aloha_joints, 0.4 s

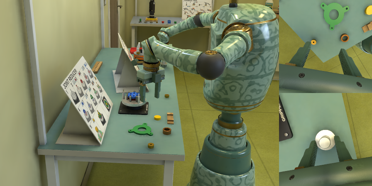R joints 70 75 -93 56 -119 69 -120, 382 -720 875, -2 -31 -95, -100 0 2, 40. L joints 83 70 -81 120 120 -109 40, 398 322 1014, 1 0 -100, -71 -70 0, 65. Torso joints 368. Base. Camera 307 1572 1538, 10 -92 -37, -99 -11 2
[1.452, 1.216, -1.406, 2.093, 2.095, -1.905, 0.691, 0.59, 1.218, 1.305, -1.627, 0.980, -2.070, 1.206, -2.096, 0.36, 0.368, 0.000, 0.000, 0.000]

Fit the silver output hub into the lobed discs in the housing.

[1.452, 1.216, -1.406, 2.094, 2.095, -1.905, 0.691, 0.59, 1.226, 1.311, -1.627, 0.990, -2.076, 1.215, -2.096, 0.00, 0.368, 0.000, 0.000, 0.000]
